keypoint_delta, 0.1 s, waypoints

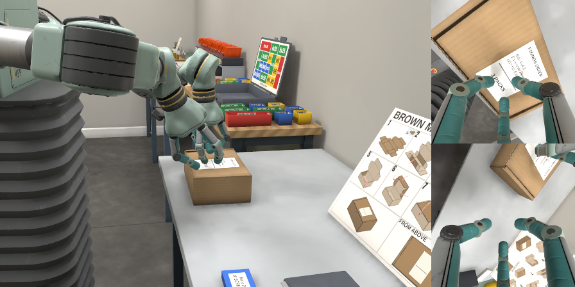R -13 313 927, 44 86 26, 84 -50 22, 43, tips 0 -30 147, 26 15 147, -25 15 147. L -13 374 1129, 8 100 2, 98 -8 16, 36, tips 0 24 147, 21 -13 148, -26 -13 149. Base. Camera 478, 1 29 96, 100 -2 0

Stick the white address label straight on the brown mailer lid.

R498499500497503499505498501t500500500i501500500m499500500 L487444573496500498505500500t500500500i500501499m505501498 B500500500
